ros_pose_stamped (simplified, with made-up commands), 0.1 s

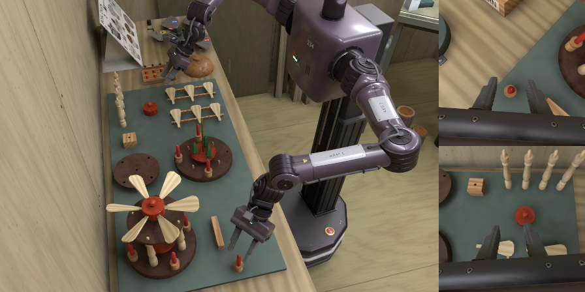R 565 -277 196, 61 1 -79, 1 -100 0, 36. L 565 482 117, 50 29 -82, 50 -87 0, 44. Base. Camera 810 978 1127, -24 -65 -72, -94 35 0
right_pose: {position: {x: 0.5654, y: -0.2772, z: 0.1963}, orientation: {x: -0.946, y: -0.006, z: -0.325, w: 0.003}}
right_gripper: {position: 0.0362}
left_pose: {position: {x: 0.5645, y: 0.4824, z: 0.1174}, orientation: {x: -0.921, y: -0.247, z: -0.291, w: 0.079}}
left_gripper: {position: 0.0444}
base: {forward: 0.0000, left: 0.0000, turn_left: 0.000}

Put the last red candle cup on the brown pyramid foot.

right_pose: {position: {x: 0.5655, y: -0.2773, z: 0.1962}, orientation: {x: -0.946, y: -0.006, z: -0.324, w: 0.003}}
left_pose: {position: {x: 0.5638, y: 0.4819, z: 0.1119}, orientation: {x: -0.921, y: -0.247, z: -0.291, w: 0.078}}
base: {forward: -0.0002, left: 0.0000, turn_left: 0.000}
